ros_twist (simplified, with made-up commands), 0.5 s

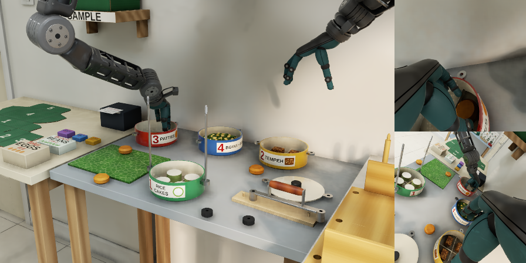R 299 -260 1041, 0 0 -100, -1 100 0, 96, tips 15 -12 123, 21 106 124, 4 106 125, -13 107 122. L 355 249 804, 9 -11 -99, -88 -48 -2, 28, tips 15 -17 124, 15 -76 125, 7 -44 71, -10 -40 63. Base. Camera -814 -603 1294, 80 50 -33, 53 -85 0

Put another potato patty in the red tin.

right_twist: {linear: {x: 0.000, y: 0.000, z: 0.000}, angular: {x: 0.00, y: 0.00, z: 0.00}}
right_gripper: {position: 0.096}
right_thumb: {thumb_x: 0.000, thumb_y: 0.000, thumb_z: 0.000}
right_index: {index_x: 0.000, index_y: 0.000, index_z: 0.000}
right_middle: {middle_x: 0.000, middle_y: 0.000, middle_z: 0.000}
right_ring: {ring_x: 0.000, ring_y: 0.000, ring_z: 0.000}
left_twist: {linear: {x: -0.128, y: 0.023, z: 0.107}, angular: {x: 0.30, y: 0.16, z: -0.20}}
left_gripper: {position: 0.029}
left_thumb: {thumb_x: 0.000, thumb_y: 0.000, thumb_z: 0.000}
left_index: {index_x: 0.000, index_y: -0.002, index_z: 0.000}
left_middle: {middle_x: 0.000, middle_y: 0.000, middle_z: 0.003}
left_ring: {ring_x: 0.000, ring_y: 0.001, ring_z: 0.003}
cmd_vel: {linear: {x: 0.000, y: 0.000}, angular: {z: 0.000}}
